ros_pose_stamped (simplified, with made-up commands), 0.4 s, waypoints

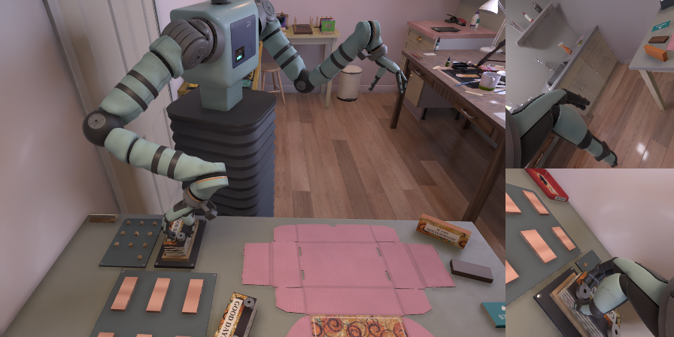R 99 -510 902, -1 1 -100, -89 -45 0, 31, tips 12 17 104, 20 61 105, 5 61 105. L 525 184 1116, 0 0 -100, -100 0 0, 81, tips 13 10 103, 18 -89 104, 3 -90 105. Base. Camera 525 -971 1519, -34 75 -57, 92 40 -3
right_pose: {position: {x: 0.0988, y: -0.5096, z: 0.9023}, orientation: {x: -0.853, y: 0.523, z: 0.004, w: 0.001}}
right_gripper: {position: 0.0314}
right_thumb: {thumb_x: 0.0124, thumb_y: 0.0173, thumb_z: 0.1043}
right_index: {index_x: 0.0197, index_y: 0.0615, index_z: 0.1051}
right_middle: {middle_x: 0.0054, middle_y: 0.0613, middle_z: 0.1051}
left_pose: {position: {x: 0.5254, y: 0.1837, z: 1.1155}, orientation: {x: 0.707, y: -0.707, z: -0.001, w: 0.001}}
left_gripper: {position: 0.0806}
left_thumb: {thumb_x: 0.0128, thumb_y: 0.0103, thumb_z: 0.1033}
left_index: {index_x: 0.0178, index_y: -0.0890, index_z: 0.1043}
left_middle: {middle_x: 0.0034, middle_y: -0.0895, middle_z: 0.1052}
base: {forward: 0.0000, left: 0.0000, turn_left: 0.000}

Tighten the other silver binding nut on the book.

right_pose: {position: {x: 0.0982, y: -0.5100, z: 0.9000}, orientation: {x: -0.913, y: 0.409, z: 0.002, w: -0.002}}
right_gripper: {position: 0.0187}
right_thumb: {thumb_x: 0.0129, thumb_y: 0.0241, thumb_z: 0.1042}
right_index: {index_x: 0.0197, index_y: 0.0513, index_z: 0.1051}
right_middle: {middle_x: 0.0054, middle_y: 0.0561, middle_z: 0.1051}
left_pose: {position: {x: 0.5247, y: 0.1835, z: 1.1159}, orientation: {x: 0.707, y: -0.707, z: -0.001, w: 0.000}}
base: {forward: 0.0002, left: 0.0004, turn_left: 0.000}
